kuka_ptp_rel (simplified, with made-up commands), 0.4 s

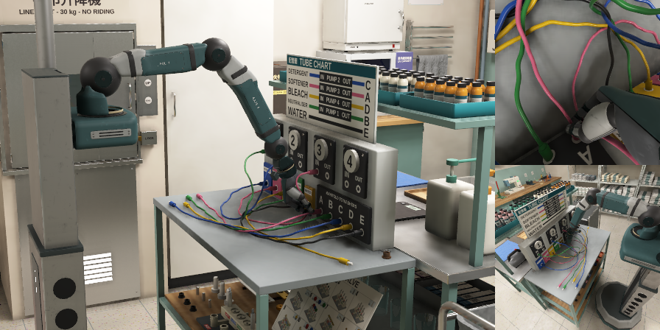R joints 5 74 78 3 -117, 691 -90 53, 55 -58 -60, -1 71 -70, 0, tips 16 37 124, 17 54 126, 6 45 63. Torso joints 879. Camera -390 -2022 707, 40 89 -22, 91 -41 0

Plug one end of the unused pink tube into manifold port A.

PTP_REL {A1 0.06, A2 0.35, A3 -1.33, A4 1.00, A5 -0.05}
